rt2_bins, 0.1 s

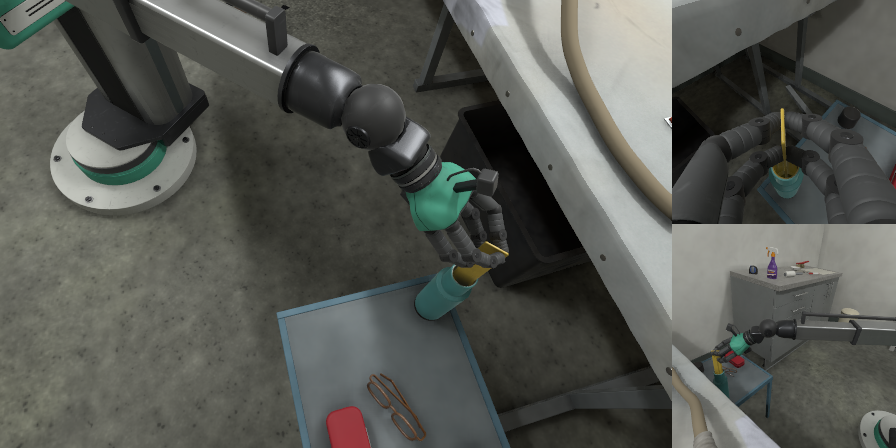R 82 1115 719, 3 83 -56, 100 -3 0, 0, tips 18 -6 145, 18 5 146, -18 6 146, -18 -6 146. Camera 368 1009 1200, -40 -17 -90, -50 86 6

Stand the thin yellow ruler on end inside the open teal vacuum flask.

0 128 128 127 128 128 128 255 128 128 128 128 128 128 128 128 128 128 128 128
